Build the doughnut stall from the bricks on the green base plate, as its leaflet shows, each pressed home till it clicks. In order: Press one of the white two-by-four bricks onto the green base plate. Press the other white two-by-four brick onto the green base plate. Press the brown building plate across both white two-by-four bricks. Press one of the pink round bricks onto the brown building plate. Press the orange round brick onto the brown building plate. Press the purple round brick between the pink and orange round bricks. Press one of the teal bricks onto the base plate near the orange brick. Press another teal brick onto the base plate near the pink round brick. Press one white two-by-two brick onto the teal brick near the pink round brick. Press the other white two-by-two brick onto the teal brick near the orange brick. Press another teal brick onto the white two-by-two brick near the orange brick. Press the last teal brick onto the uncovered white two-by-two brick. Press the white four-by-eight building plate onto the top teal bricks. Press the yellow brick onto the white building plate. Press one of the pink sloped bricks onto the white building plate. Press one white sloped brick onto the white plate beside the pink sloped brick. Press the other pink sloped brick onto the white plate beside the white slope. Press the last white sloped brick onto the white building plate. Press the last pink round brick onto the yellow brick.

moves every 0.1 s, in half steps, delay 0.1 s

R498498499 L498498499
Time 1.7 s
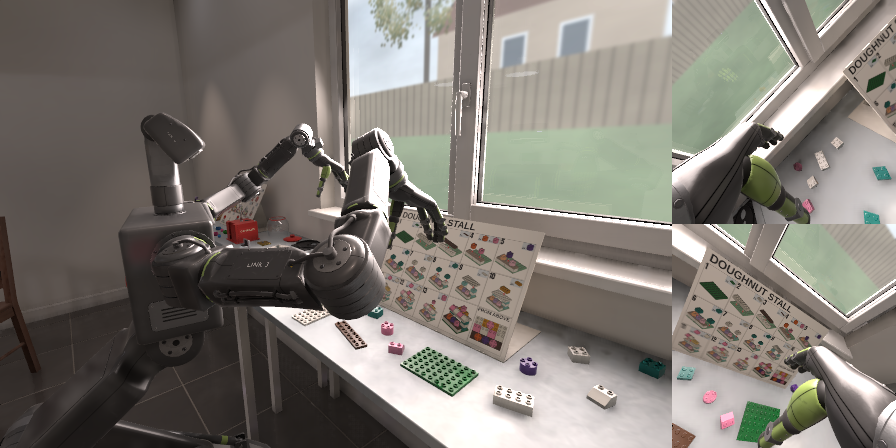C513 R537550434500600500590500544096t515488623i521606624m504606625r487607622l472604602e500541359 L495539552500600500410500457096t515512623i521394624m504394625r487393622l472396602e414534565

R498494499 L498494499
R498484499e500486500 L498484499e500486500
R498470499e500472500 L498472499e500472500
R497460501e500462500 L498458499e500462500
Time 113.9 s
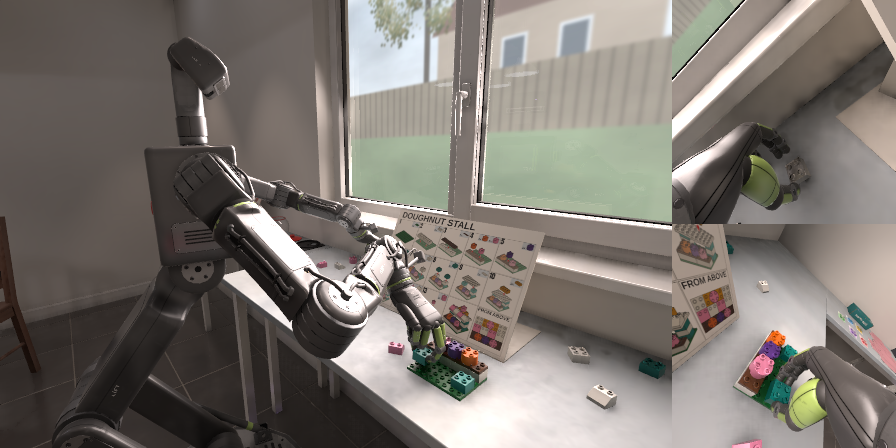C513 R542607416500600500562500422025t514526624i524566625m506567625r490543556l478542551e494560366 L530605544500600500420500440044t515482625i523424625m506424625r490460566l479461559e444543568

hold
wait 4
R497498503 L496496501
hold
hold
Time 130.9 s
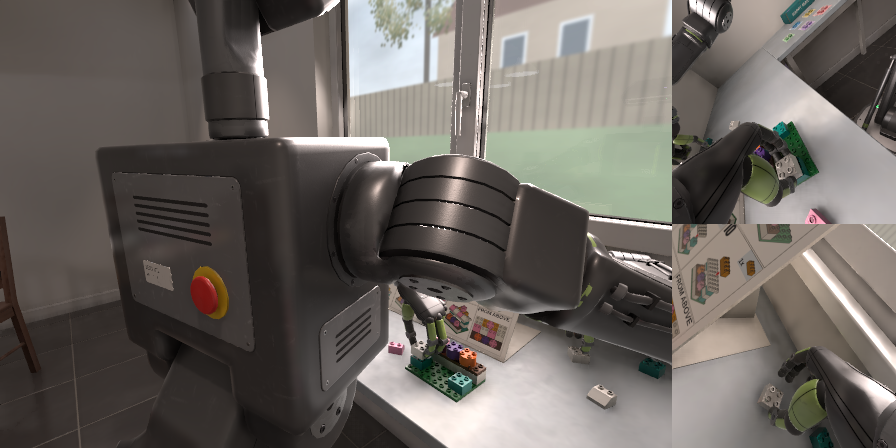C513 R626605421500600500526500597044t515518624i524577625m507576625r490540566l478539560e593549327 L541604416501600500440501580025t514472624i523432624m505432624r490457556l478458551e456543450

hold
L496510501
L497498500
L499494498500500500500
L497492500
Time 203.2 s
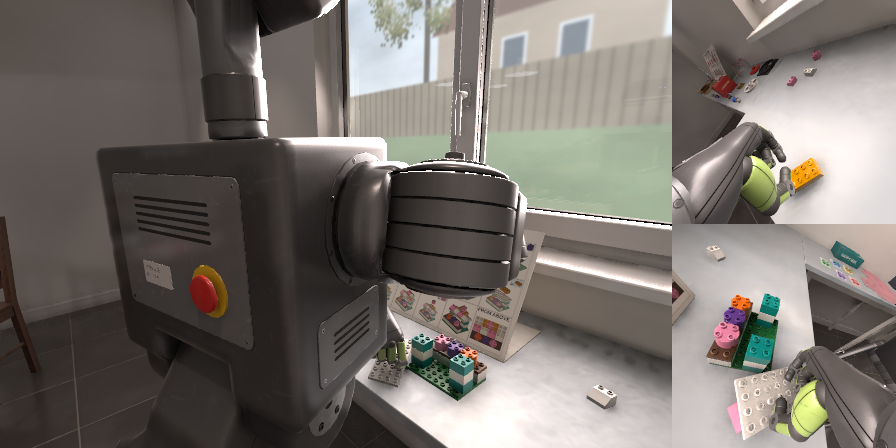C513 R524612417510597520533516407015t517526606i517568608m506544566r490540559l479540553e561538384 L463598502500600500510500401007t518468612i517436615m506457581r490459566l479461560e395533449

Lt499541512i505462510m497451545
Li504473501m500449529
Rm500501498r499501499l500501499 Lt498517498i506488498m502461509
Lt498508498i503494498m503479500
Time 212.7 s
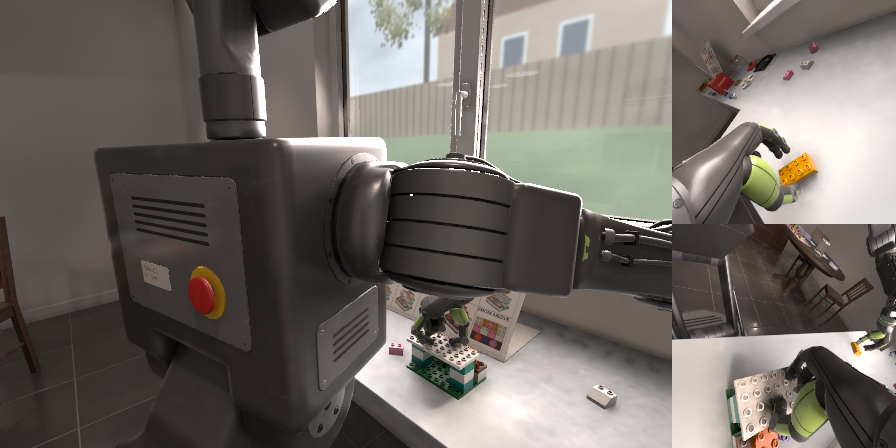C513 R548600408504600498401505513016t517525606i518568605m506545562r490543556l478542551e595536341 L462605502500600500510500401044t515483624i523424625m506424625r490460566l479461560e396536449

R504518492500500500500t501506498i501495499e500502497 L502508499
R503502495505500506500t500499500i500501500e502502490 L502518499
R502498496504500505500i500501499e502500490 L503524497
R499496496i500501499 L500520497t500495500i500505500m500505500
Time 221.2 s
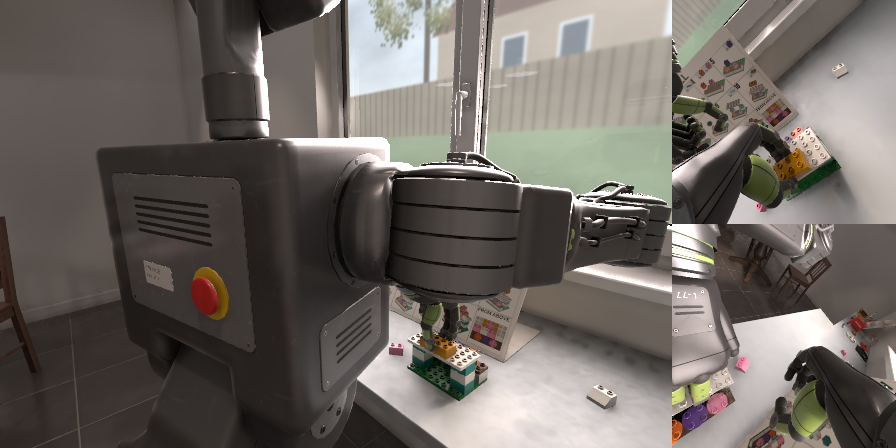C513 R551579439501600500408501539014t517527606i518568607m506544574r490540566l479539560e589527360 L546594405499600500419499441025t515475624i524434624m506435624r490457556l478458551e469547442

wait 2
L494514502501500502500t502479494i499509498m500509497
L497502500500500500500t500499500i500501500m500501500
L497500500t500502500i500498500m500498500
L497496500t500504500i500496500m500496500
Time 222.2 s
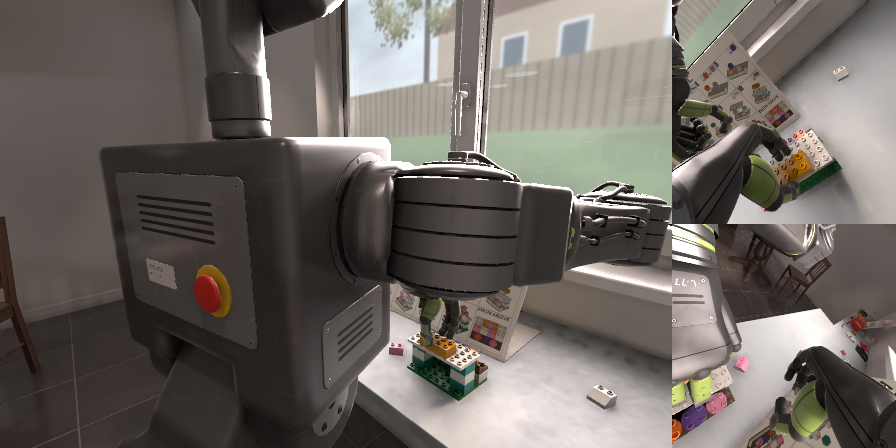C513 R551580439501600500408501539014t517527606i518568607m506544574r490540566l479539560e589527359 L546590405499600500419499441039t515481624i524427625m506428625r490458558l478460552e470545443

L445444547i500501500r500503504l500500502e444466542
L433454557t500499500r500502503l500500502e424474543
L425460561r500502503e411476541
L424464562r500500502e405474536
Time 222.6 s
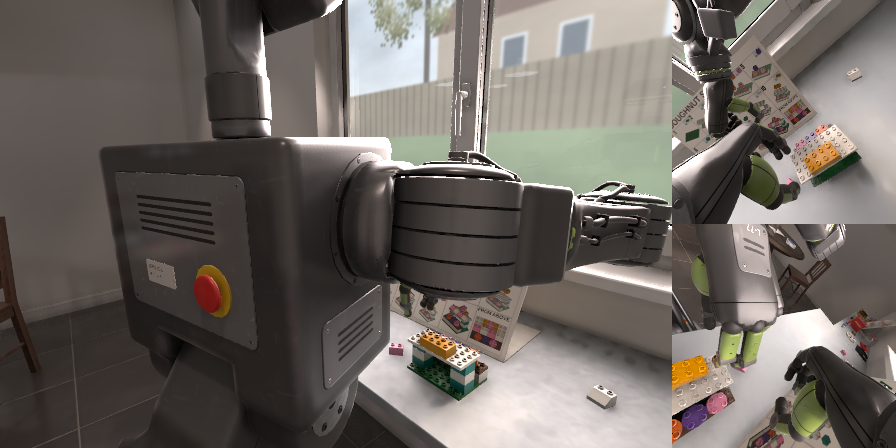C513 R551579439500600500408500539014t517527606i518568607m506544574r490540566l479539560e589527359 L536578414500600500419500441041t515481625i524426626m506426625r490460563l478461556e459538451

L425464561r500500502l500500502e400474530
R497496497 L427464559500500500500e396474523
R490486495 L425466561e395470513
R481482493 L427470559l501500501
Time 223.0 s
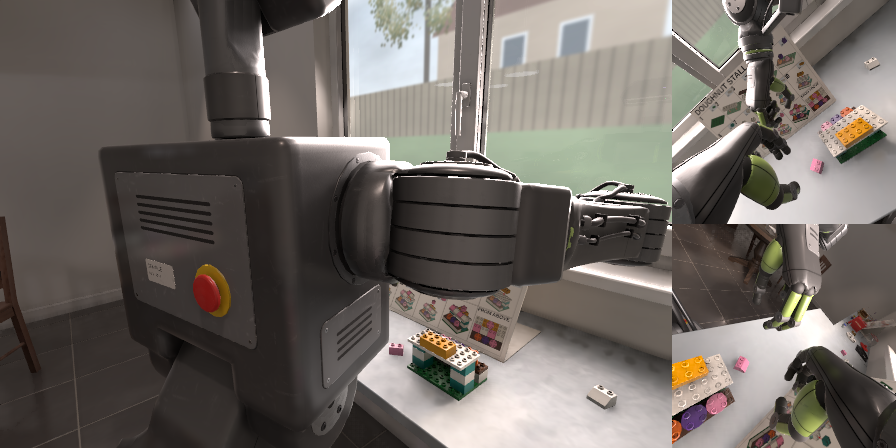C513 R551579439501600500408501539014t517527606i518568607m506544574r490540566l479539560e589527359 L519571428500600500419500441040t515481625i524426626m506426625r490460565l478461558e437533457

R464508486 L439484549
R451544479500498500500 L454502536
R442566475e494530500 L474514519
R441572477501498502500e493532501 L491516508
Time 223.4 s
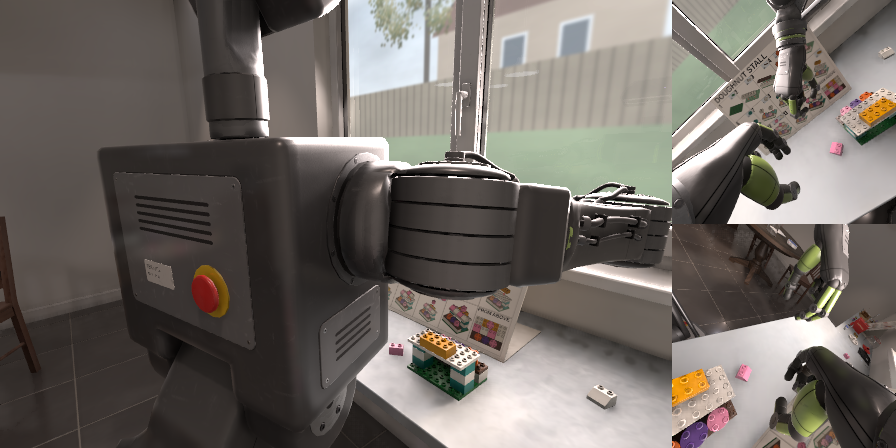C513 R544582437501600500408501539014t517527606i518568607m506544574r490540566l479539560e589529359 L506567439500600500419500441040t515481625i524426626m506426625r490460566l479461559e417529457

R442574475501498502500e490536503 L498510501
R447572474e487540503 L500504497
R462562483e487534503
R478550490e488528505
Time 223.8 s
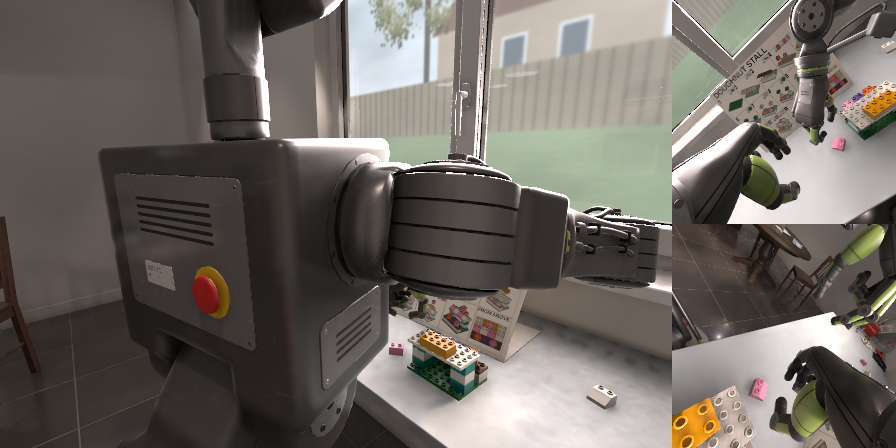C513 R531600431500600500407500538014t517527606i518568607m506544574r490540566l479539560e586538359 L505570440500600500419500441040t515481625i524426626m506426625r490460566l479461559e415530456

R490532495500498500500e491520502
R497516497e494510502
hold
hold
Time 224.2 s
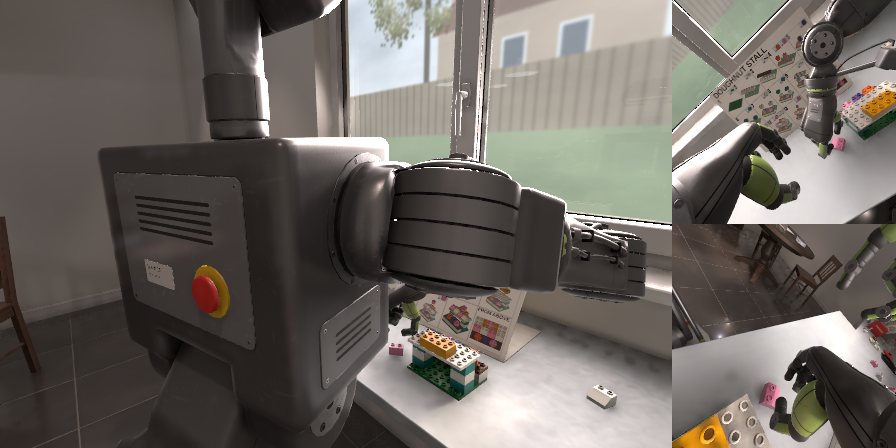C513 R529606431500600500407500537014t517527606i518568607m506544574r490540566l479539560e585540359 L505570440500600500419500441040t515481625i524426626m506426625r490460566l479461559e415530456

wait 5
R502498496 L500498497
L502498496
hold
hold
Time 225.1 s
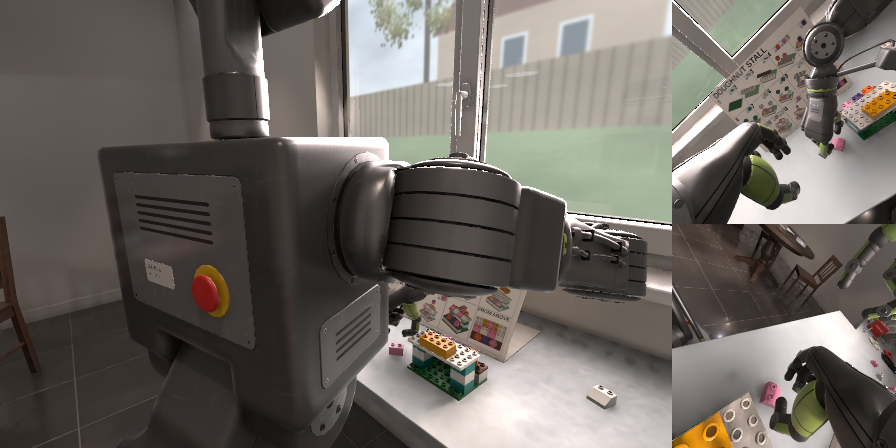C513 R529606430500600500407500537014t517527606i518568607m506544574r490540566l479539560e585540359 L505570440500600500419500441040t515481625i524426626m506426625r490460566l479461559e415530456

hold
R499504496500492500500
R499508493501484502500
R499510490501480502500
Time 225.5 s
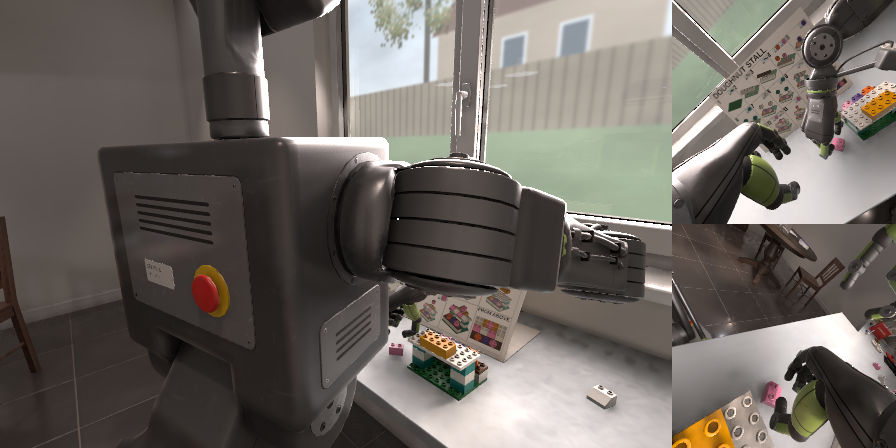C513 R529607430500600500406500533014t517527606i518568607m506544574r490540566l479539560e585541359 L505570440500600500419500441040t515481625i524426626m506426625r490460566l479461559e415530456

R499510490500482500500
R499516493500488500500
R499522496
R499518496
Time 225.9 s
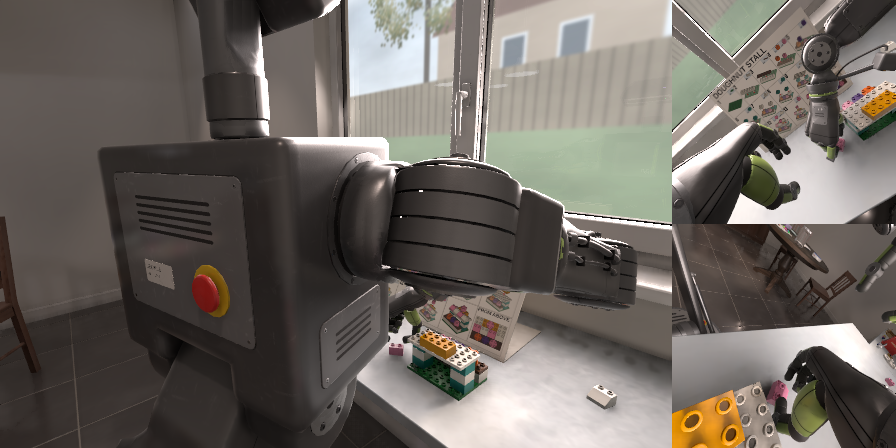C513 R529611429499600500403499523014t517527606i518568607m506544574r490540566l479539560e584543360 L505570440500600500419500441040t515481625i524426626m506426625r490460566l479461559e415530456

R500508497
hold
hold
Rt500505500i500495500
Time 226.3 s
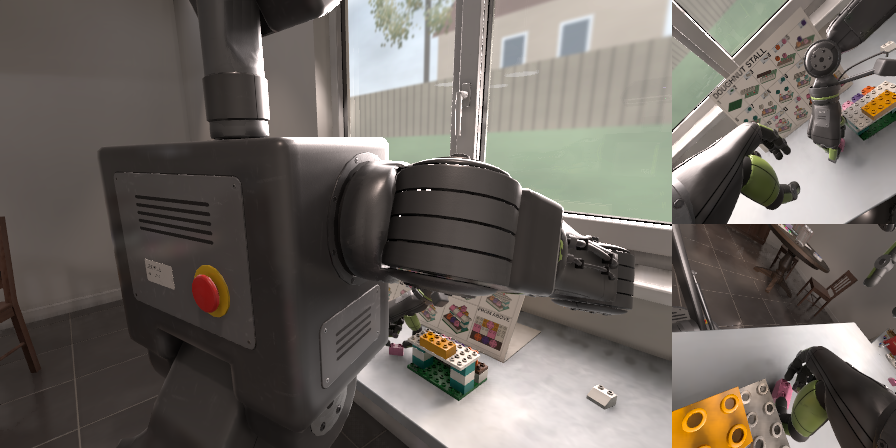C513 R529613429499600500403499523014t517527606i518568607m506544574r490540566l479539560e583545360 L505570440500600500419500441040t515481625i524426626m506426625r490460566l479461559e415530456

hold
R500500497i500495500
Rt500501499i500498499r500500499
Rt501503498i501497498m500500498r500500498l500501498
Rm500500497r500500497l501500497
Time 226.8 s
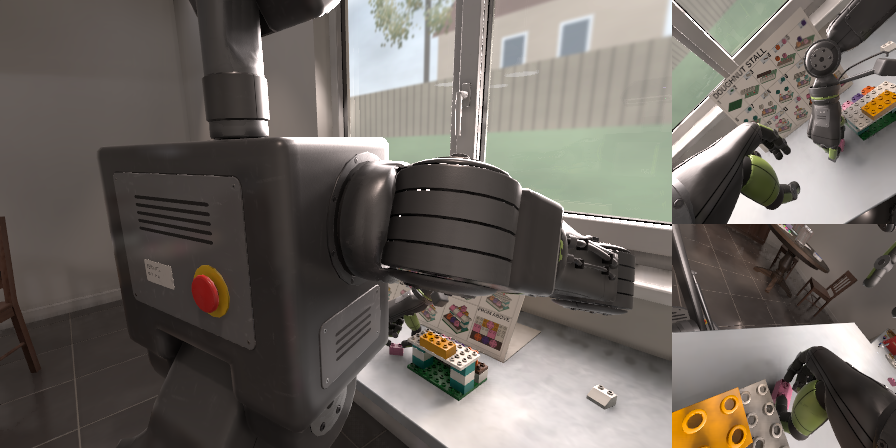C513 R529613429499600500403499523010t517529607i517565608m506543574r490540566l479539560e583545360 L505570440500600500419500441040t515481625i524426626m506426625r490460566l479461559e415530456

Rm500500497r500500497
Rt500504499i500496499m500500497r500500497l501500497
R499498498t500505499i500495499m500500497r500500497
Rt500505498m500500497r500500497l500500498
Rt501506498i501494498m500500497r500500497l500500498
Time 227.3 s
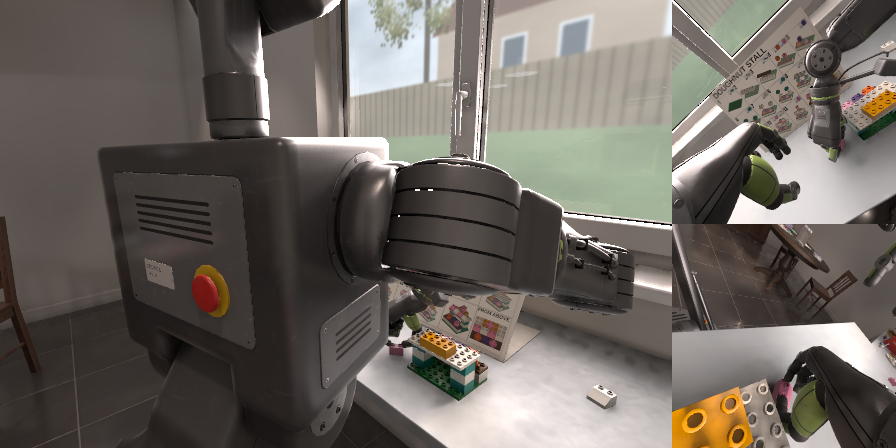C513 R529613429499600500403499523010t517529606i518565607m506544570r490540562l479539556e583545360 L505570440500600500419500441040t515481625i524426626m506426625r490460566l479461559e415530456

Rt501507498m500500497l500501498
Rm500500497r500501497l500501498
hold
Rm500500497l500501498
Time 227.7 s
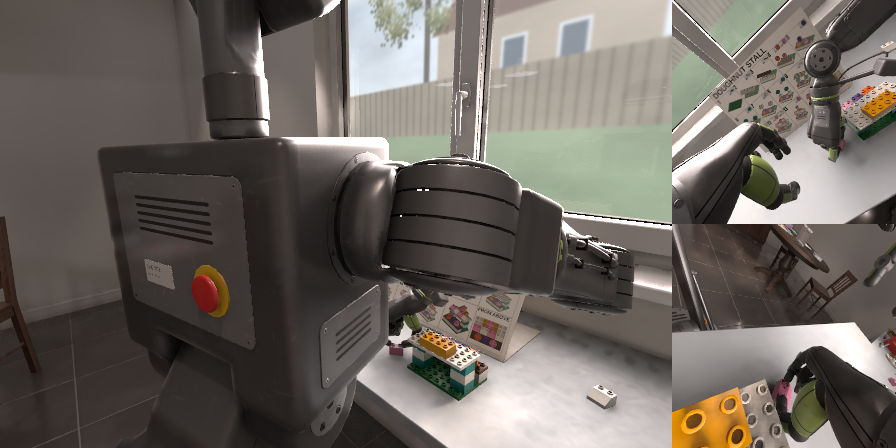C513 R529613429499600500403499523010t517529607i518565608m506544566r490540559l479540553e583545360 L505570440500600500419500441040t515481625i524426626m506426625r490460566l479461559e415530456

Rm500501498r499501499
R500496497
R499492498
R500486500m500501499r500501499l500501499
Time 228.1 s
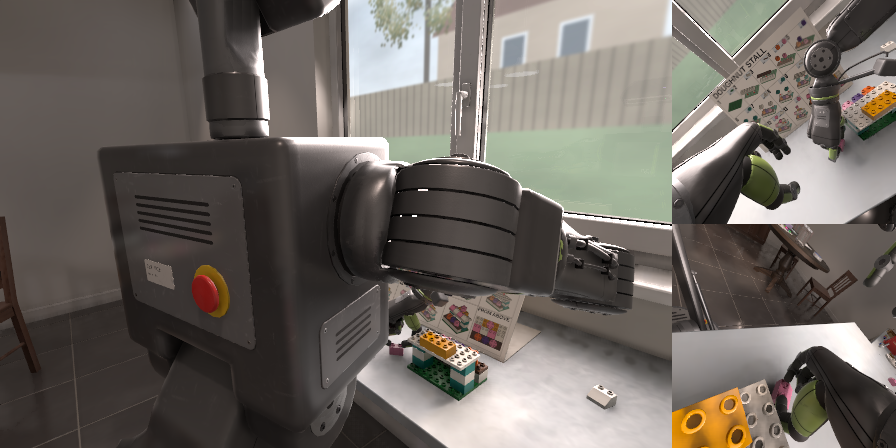C513 R529612429499600500403499523010t517529607i518565608m506544563r490541557l478541551e583545360 L505570440500600500419500441040t515481625i524426626m506426625r490460566l479461559e415530456

R500478500
R500466497
R503454497501502502500e513474497
R510438497501510502500e521462490
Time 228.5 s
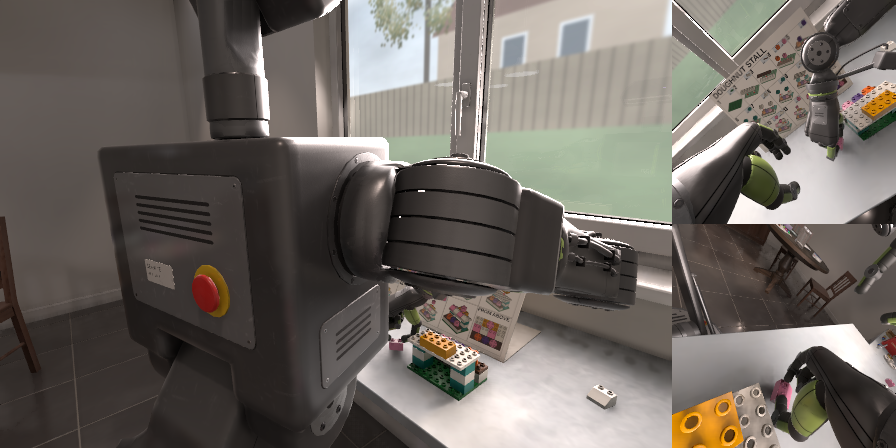C513 R529608429500600500403499523011t517529607i518565608m506545563r490542556l478542551e584543360 L505570440500600500419500441040t515481625i524426626m506426625r490460566l479461559e415530456

R520426496500518500500
R534432487497528500500
R546446477497534500500
R554456462498536501500
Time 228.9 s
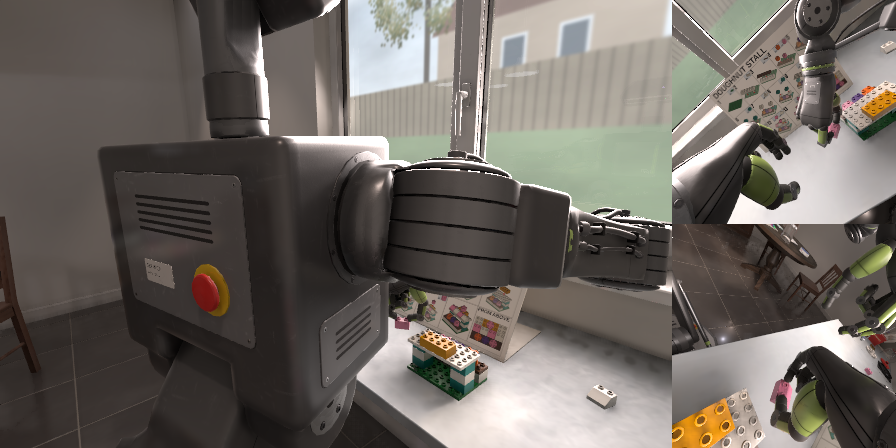C513 R533594428499600500406499535011t517529607i518565608m506545563r490542556l478542551e590534355 L505570440500600500419500441040t515481625i524426626m506426625r490460566l479461559e415530456

R557460447498536501500
R561464433498536501500e536468404
R562468424500536500500e530466393
R556478418500536500500
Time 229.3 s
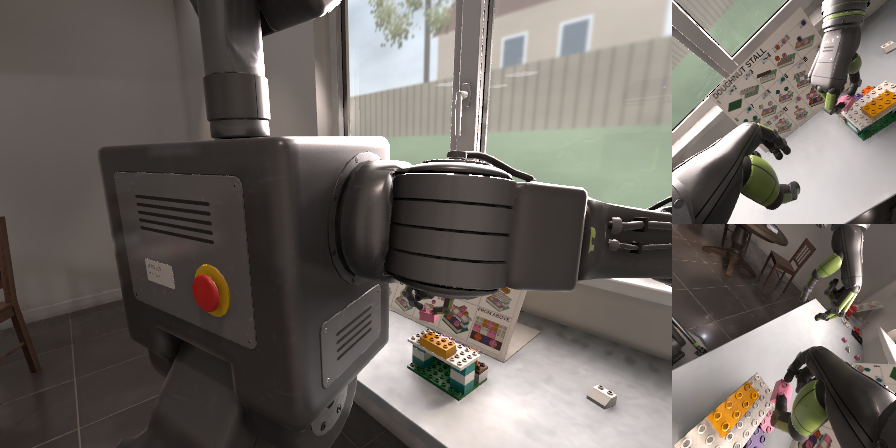C513 R548585415499600499422499562011t517529607i518565608m506545563r490542556l478542551e600526331 L505570440500600500419500441040t515481625i524426626m506426625r490460566l479461559e415530456

R551488420500534500500
R539506438500526497500
R525520458500518497500
R512520480
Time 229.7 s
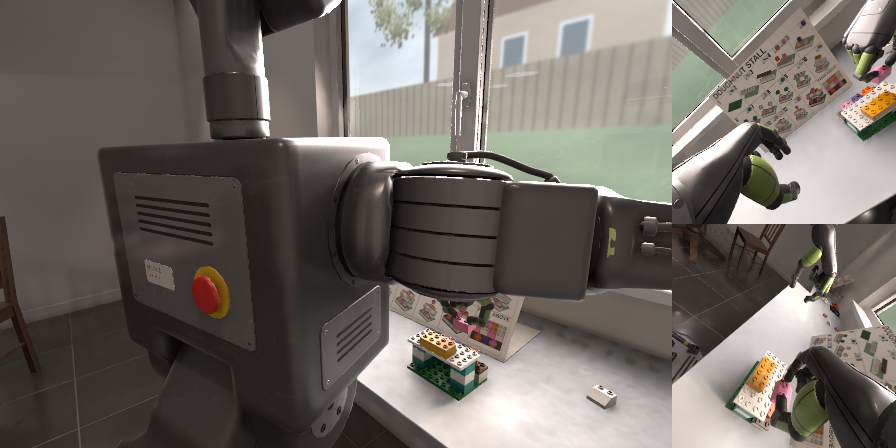C513 R557584401499600501437499577011t517529607i518565608m506545563r490542556l478542551e601524314 L505570439500600500419500441040t515481625i524426626m506426625r490460566l479461559e415530456

R502512493
R499506498499500498500
hold
R497498500500500500500
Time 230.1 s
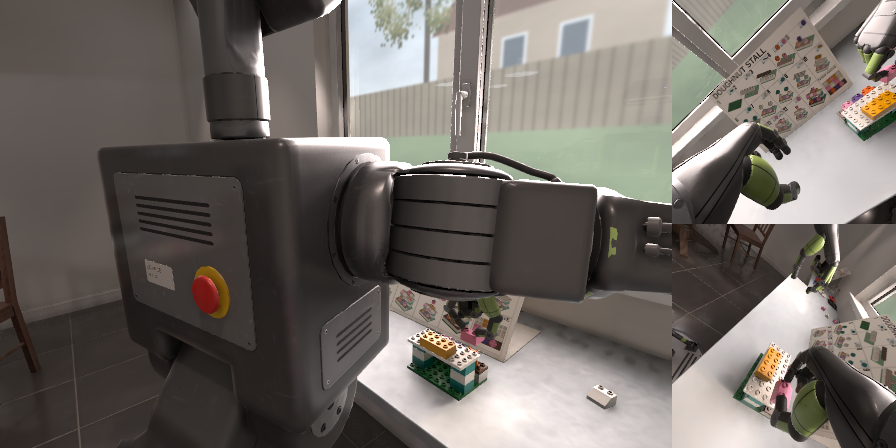C513 R559587399500600500440500580011t517529607i518565608m506545563r490542556l478542551e600524311 L505570440500600500419500441040t515481625i524426626m506426625r490460566l479461559e415530456

hold
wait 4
R496498498
hold
R497498500
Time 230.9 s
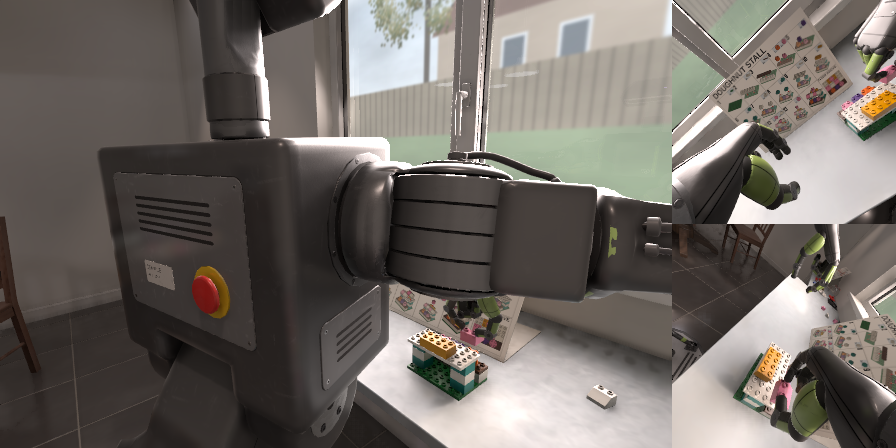C513 R559587399500600500440500580011t517529607i518565608m506545563r490542556l478542551e600525311 L505570439500600500419500441040t515481625i524426626m506426625r490460566l479461559e415530456

hold
hold
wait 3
R496502498500506500500
R493510498500510500500
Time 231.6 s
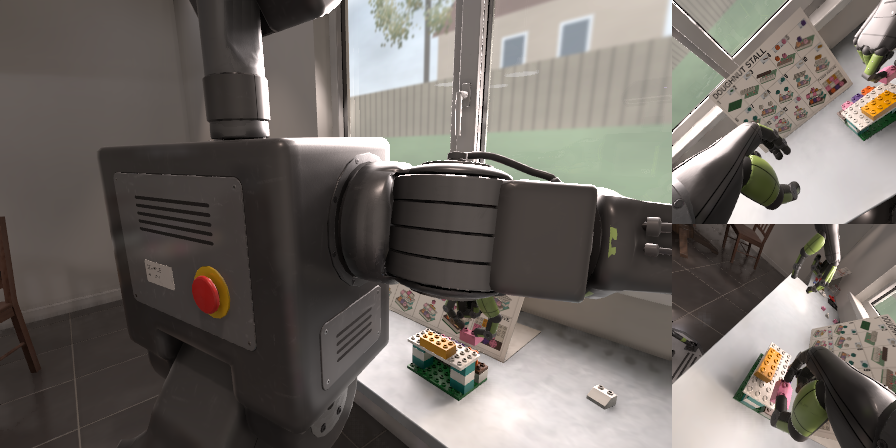C513 R559587399500600500440500580011t517529607i518565608m506545563r490542556l478542551e600525311 L505570439500600500419500441040t515481625i524426626m506426625r490460566l479461559e415530456

R495524497
R497532500500502500500
R497524500
R494510500
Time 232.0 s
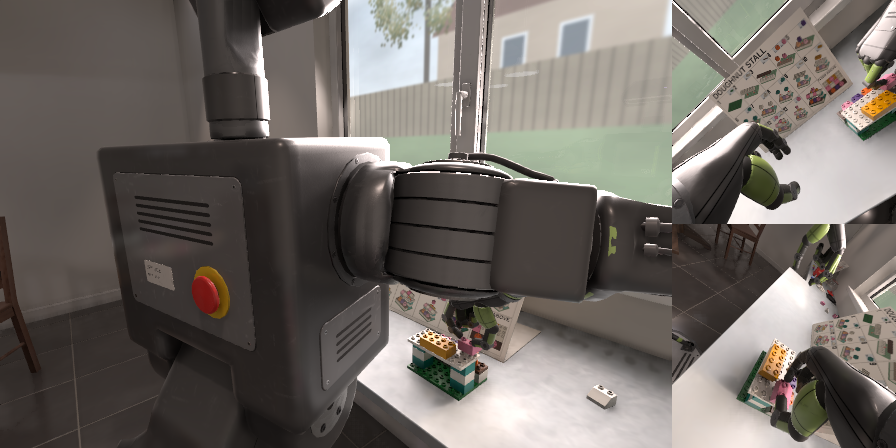C513 R558593399499600500444500583011t517529607i518565608m506545563r490542556l478542551e600526312 L505570439500600500419500441040t515481625i524426626m506426625r490460566l479461559e415530456

R496502498
R497502500
R498502501
R496502501
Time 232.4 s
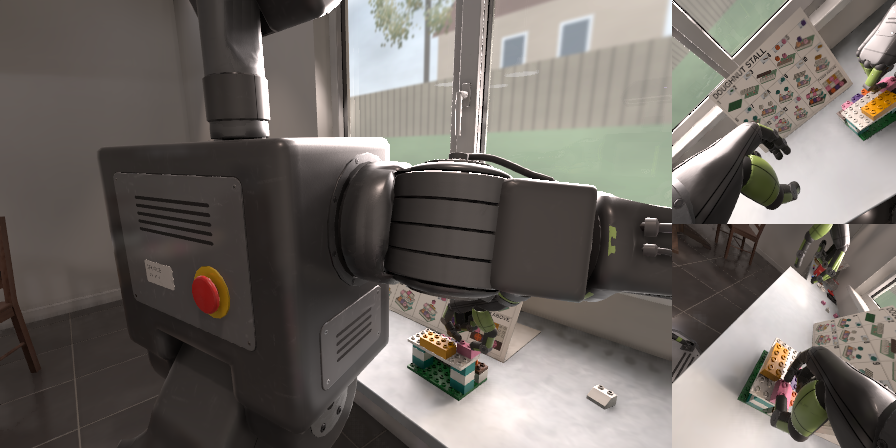C513 R557594399499600500444500583011t518529607i518565608m506545563r490542556l478542551e600527312 L505570439500600500419500441040t515481625i524426626m506426625r490460566l479461559e415530456

R494500500
R495500494
R499500493t500507497r500501500
R506500495
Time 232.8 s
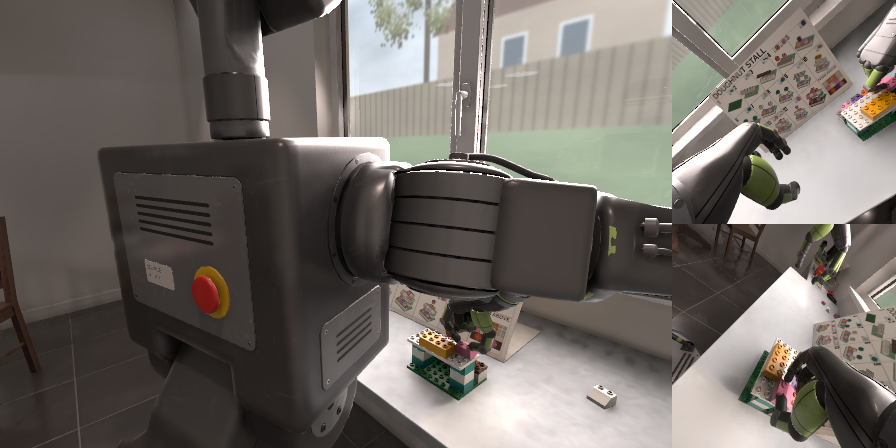C513 R557594399499600500443500582011t517529607i518565608m506545563r490542556l478542551e600527312 L505570439500600500419500441040t515481625i524426626m506426625r490460566l479461559e415530456

R506500500
R504500505t500505498i501495499
R500500503t500502499i500498499
R494500500t500499500i500501500
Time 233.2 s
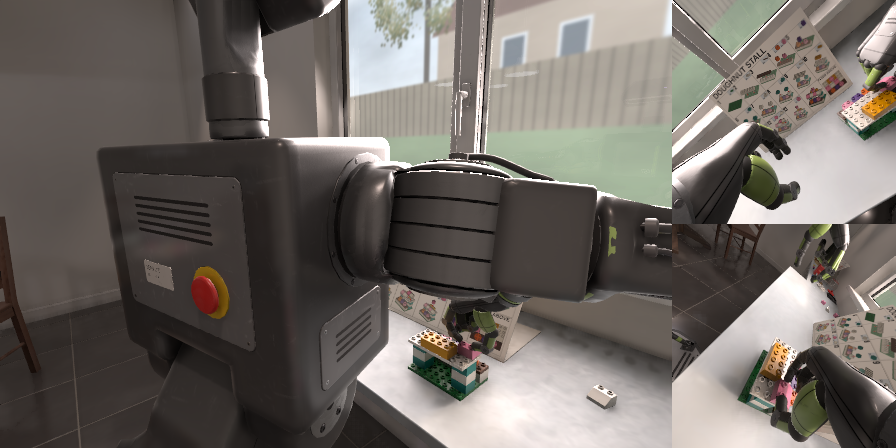C513 R558594399499600500444500583011t517529607i518565608m506545563r490543556l478542551e600527312 L505570439500600500419500441040t515481625i524426626m506426625r490460566l479461559e415530456

Rt500497500i500504500
R496498498t500497500
R497490500500498500500
R500484500500494500500m500500501r500499501l500500501
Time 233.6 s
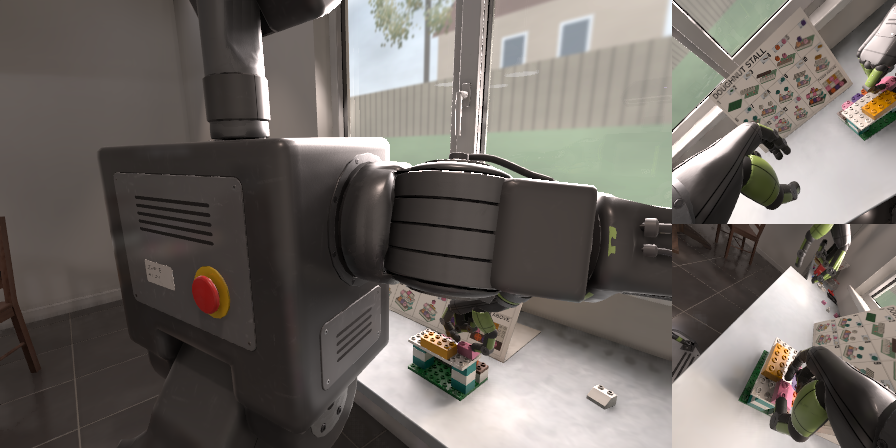C513 R557594399499600500443500582015t517526606i518568608m506545563r490543556l478542551e600528312 L505570439500600500419500441040t515481625i524426626m506426625r490460566l479461559e416530456

R500488500502492499500t500499500i499500500m500499505r500498503l500498504
R500494500502494499500m500498507r500498507l501497504
Rm500498507l500499504
Rm500500506r500500503l500500502
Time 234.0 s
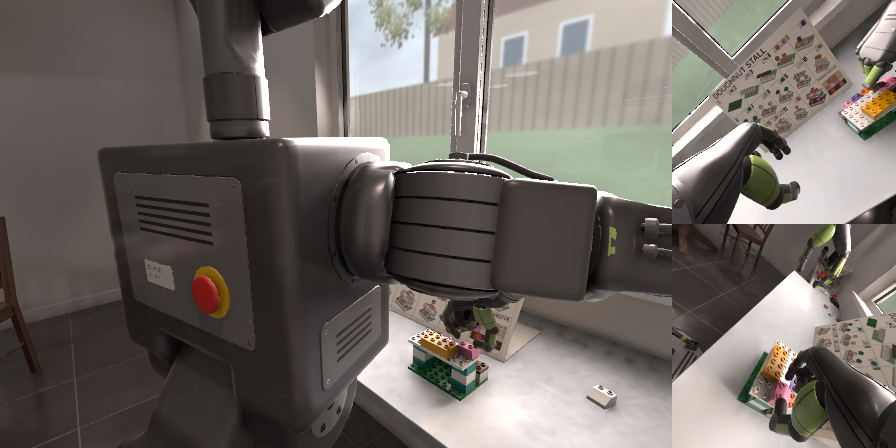C513 R558593399500600500440500580016t517525606i517569608m506543569r490540562l478539555e600527312 L505570439500600500419500441040t515481625i524426626m506426625r490460566l479461559e415530456

Rm500500505r500500502l500500502
Rr500500502
Rt500505500i500495500r500500503l501499504
R500498500500498500500
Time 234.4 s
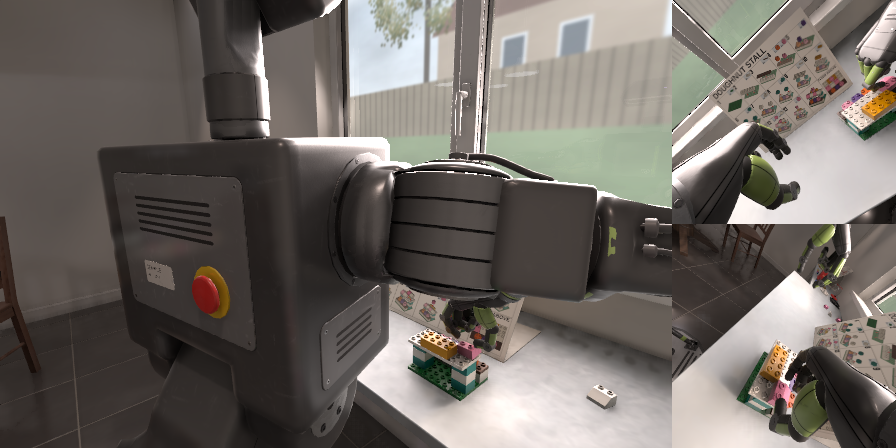C513 R558593399500600500440500580015t517526606i517568608m506543574r490540565l478539557e600527312 L505570439500600500419500441040t515481625i524426626m506426625r490460566l479461559e415530456

R501498502499496498500i501495500
R501498502499496498500i501495500
Rt500501500i500495500
Rt500502500i500495500
